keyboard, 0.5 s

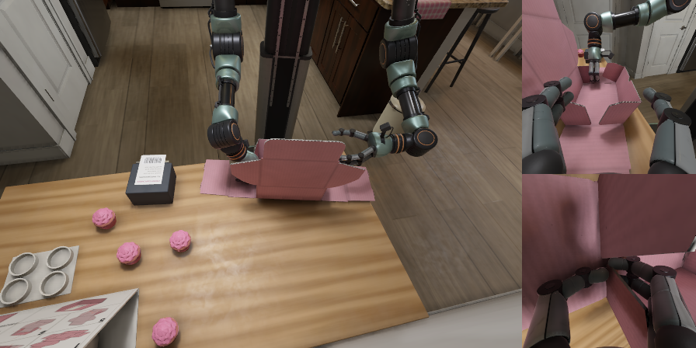R 36 715 487, 44 90 -3, 90 -44 -1, 0, tips 0 -9 126, 12 7 133, -12 8 131. L 285 578 538, -98 17 4, 5 6 100, 102, tips 0 59 147, 12 -60 147, -12 -60 147. Base. Camera 1506, 5 81 59, 100 -6 0

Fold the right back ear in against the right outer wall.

L> a3 f1 s2 z23 thumb 0 0 -1 index 0 -3 -1 middle 0 -3 -1
